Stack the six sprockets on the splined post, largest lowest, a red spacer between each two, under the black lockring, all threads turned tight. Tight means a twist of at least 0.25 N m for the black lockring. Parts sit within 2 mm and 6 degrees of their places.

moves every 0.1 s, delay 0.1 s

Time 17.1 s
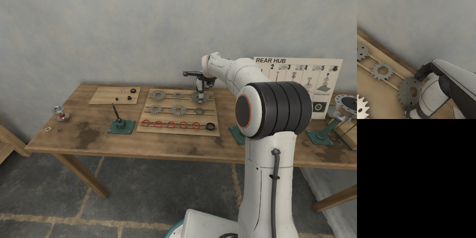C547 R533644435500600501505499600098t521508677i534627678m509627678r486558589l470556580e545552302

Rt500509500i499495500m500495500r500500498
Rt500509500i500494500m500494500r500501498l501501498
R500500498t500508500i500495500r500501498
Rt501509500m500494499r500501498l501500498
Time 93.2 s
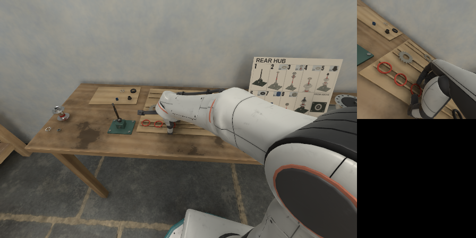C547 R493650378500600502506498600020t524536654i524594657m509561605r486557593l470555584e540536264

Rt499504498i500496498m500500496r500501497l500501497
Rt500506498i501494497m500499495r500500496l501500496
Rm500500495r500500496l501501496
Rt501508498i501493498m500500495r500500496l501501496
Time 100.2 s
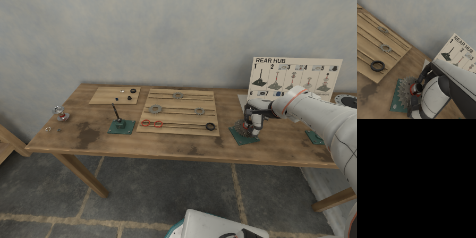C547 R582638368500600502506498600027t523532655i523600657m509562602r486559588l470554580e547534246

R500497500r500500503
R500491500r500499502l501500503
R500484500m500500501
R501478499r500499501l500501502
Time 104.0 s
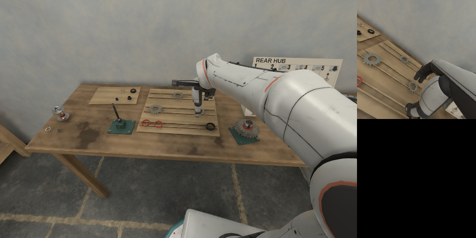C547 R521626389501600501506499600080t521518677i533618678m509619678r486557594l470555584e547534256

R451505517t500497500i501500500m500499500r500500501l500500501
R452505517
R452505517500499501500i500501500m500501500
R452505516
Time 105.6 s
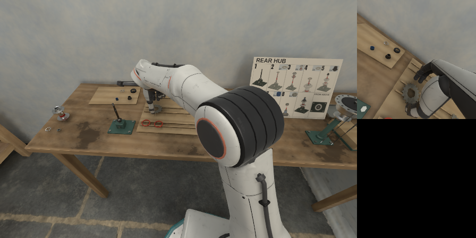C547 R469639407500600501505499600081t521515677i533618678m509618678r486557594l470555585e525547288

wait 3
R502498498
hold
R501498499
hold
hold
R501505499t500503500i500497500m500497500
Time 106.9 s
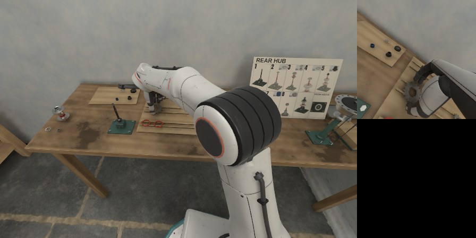C547 R469643407500600501505499600073t521519677i533614678m509613678r486557594l470555585e524548289

Rt500504500i500495500m500495500
Rt500499500i500495500m501500500
Ri500499500m500501500
Rt500507499i500498499m500497499r500500498l501500498
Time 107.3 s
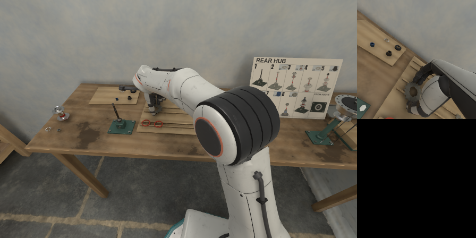C547 R469644407500600501505499600066t522521677i534608678m509610678r486557594l470555585e524548289

Rt500507499r500500496l501501497
Ri500497500m500496500l501501497
Rt500505500i500497500m500497500r500501497l500501497
Rt500505500m500497500
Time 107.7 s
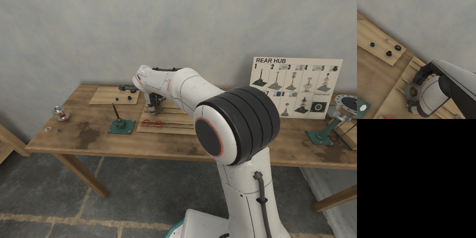C547 R469644407500600501505499600061t521525676i534606678m509607678r486557591l470556582e524548289

R501500499t500506500i500497500m500496500r500500498
R501499499t500507499i500497500m500495499r500500498l500500499
Rt500507499i500496500m500495499l500500498
Rt500507499i500496500m500494499r500501498
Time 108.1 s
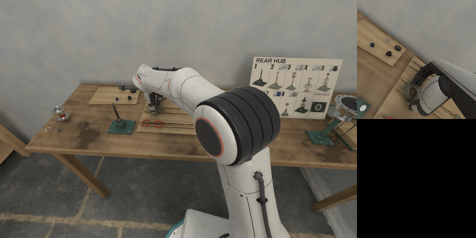C547 R469644407500600501505499600053t521530676i534603678m509606678r486558588l469557579e524548289

Rt501508499i499496500m500493499r500501498l501500498
R500499499t501509499i499496499r500501498
Rt501510498m500493498r499501498
Rt501512498i500496499m500492498l500501499
R501499499
R501498499t501514498i499495499r500501498l500501498
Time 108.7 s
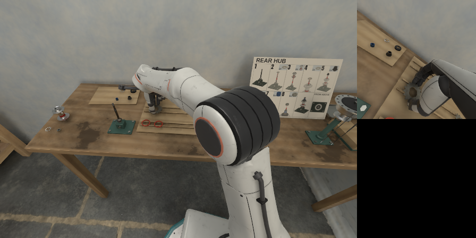C547 R469644407500600501505499600052t521529676i534601678m509605678r485559585l469558577e524548289

hold
Rt501516497i499494499m499491497r500501498l501500498
hold
Rt501518497i499493499m500490497r500501498
Rt502519497m500489497l500501499
R501497499t502520496i499492499r500501498
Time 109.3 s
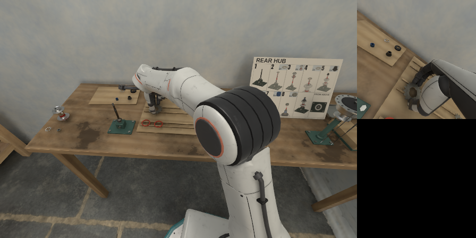C547 R469644407500600501505499600052t521529676i534601678m509605678r486560582l470558574e524548289

R501490499
R502482499t502520495i499492498r500500498l500500499
R509473496500501500500
R520470492500502500500
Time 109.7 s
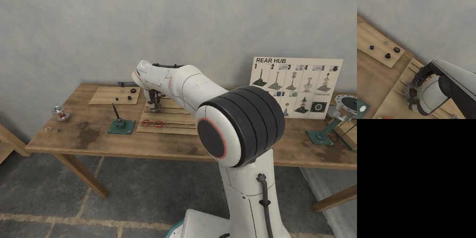C547 R470639407500600501505499600052t521530676i534601678m509605678r486561580l469559573e525547288

R533474487500505500500
R544482483500508500500
R550489481500510500500
R551492480499511500500
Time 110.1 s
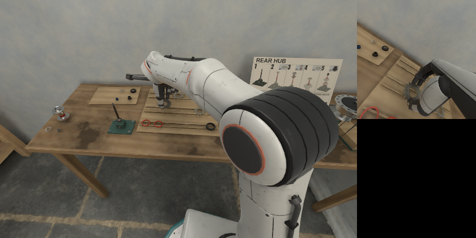C547 R486629401499600502514499599052t521530676i534601678m509605678r486561580l469559573e532541280

R550494481499513499500
R552494481499514499500
R551493480499514499500
R552493480499515499500
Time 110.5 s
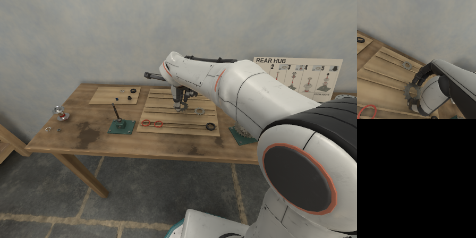C547 R507627394499600501533499594052t521530676i534601678m509605678r486561580l469559573e540537269

R552494481499516499500
R552494481499516498500
R551494481499516498500
R551494481499516499500
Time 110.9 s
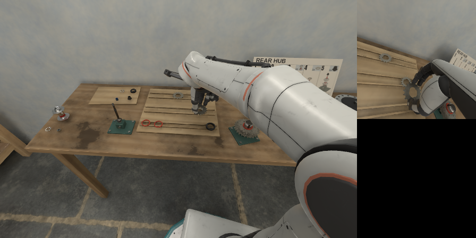C547 R530624386499600501554499584052t521530676i534601678m509605678r486561580l469559573e545535259

R551494481499515499500
R552493481499514499500
R551494480499513499500
R551494481500512498500
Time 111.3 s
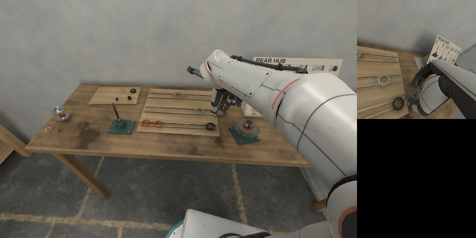C547 R552621378499600501571500570052t521530676i534601678m509605678r486561580l469559573e548534252

R550495481500511498500
R549495482499510499500
R542499484499507499500
R533503488
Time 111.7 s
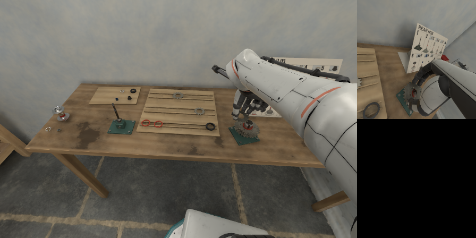C547 R573619370499600501581500559052t521530676i534601678m509605678r486561580l469559573e548534245

R520507493
R509509496500501499500
R503507498
R501503500
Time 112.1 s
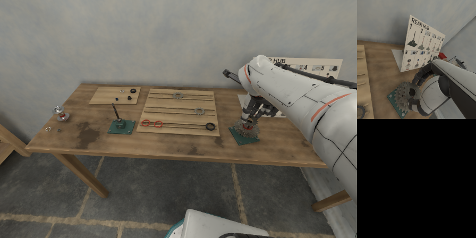C547 R580623367500600501582500557052t521530676i534601678m509605678r486561580l469559573e548534244

hold
hold
R500499499
hold
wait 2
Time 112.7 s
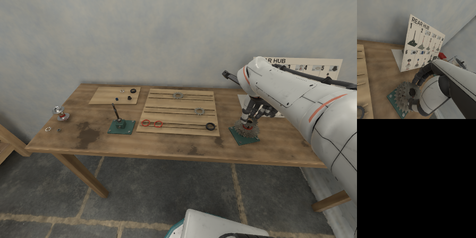C547 R580623367500600501582499557052t521530676i534601678m509605678r486561580l469559573e548534244

hold
R500500500
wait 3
R501500499
R503502499
R504504500
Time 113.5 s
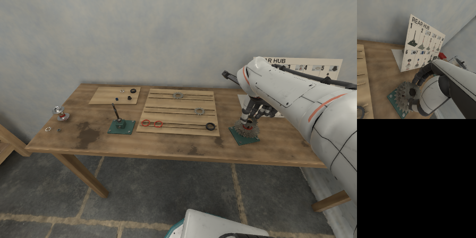C547 R580623368500600501582499557052t521530676i534601678m509605678r486561580l469559573e548534244

R504504500
R503503500
R502503500
R501505499
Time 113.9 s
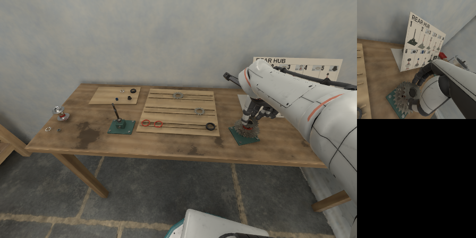C547 R582625368500600501582500557052t521530676i534601678m509605678r486561580l469559573e548534245

R500505499
R500504500
R500504500
R500505499
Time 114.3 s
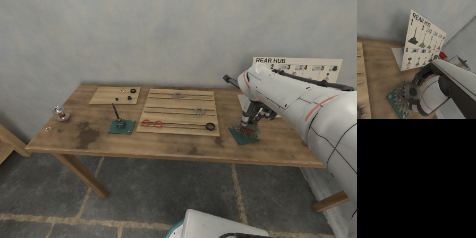C547 R582628368500600501582499557052t521530676i534601678m509605678r486561580l469559573e548534246

R500505499
R501505499
R501505500
R500505500
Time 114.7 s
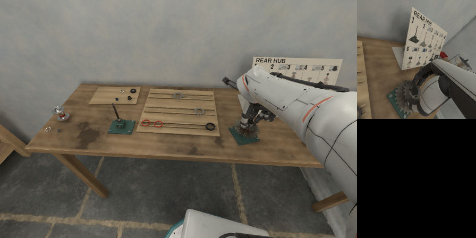C547 R582630368500600501582499557052t521530676i534601678m509605678r486561580l469559573e548534246

R500504499
R500503499
hold
hold
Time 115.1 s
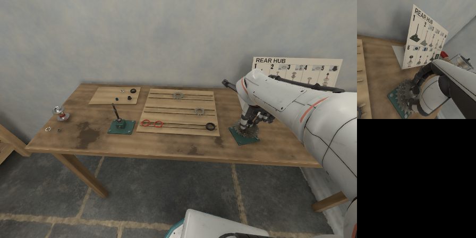C547 R582632368500600501582499557052t521530676i534601678m509605678r486561580l469559573e548534247

Rt502520496
Rt501513498i499496499m500493498r500499502l501499502
Rt501501500i500504500m500501499r500497509l502496504
Rt500492500i500510500m500506499r500498507l501498507
Rt500491501i500511501m500507500r500498510l500499506
